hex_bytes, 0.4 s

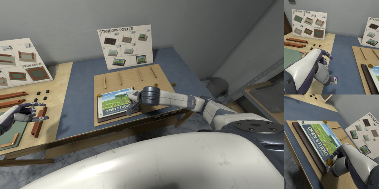R -45 516 273, 1 100 0, -68 0 73, 16, tips 15 25 124, 15 66 126, 7 45 69, -10 42 62, -21 41 56. L -485 434 190, 48 77 42, 66 0 -75, 38, tips 11 -9 124, 21 -88 125, 5 -36 72, -9 -34 63, -20 -35 59. Base. Head -15 56. Camera 584, 0 83 56, 100 0 0

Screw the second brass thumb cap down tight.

800800800800800800EEA74686D8018BA7938018008008008008008008008008008008008008008008009CC800800800800800800800800800800800800800800800800800800800800
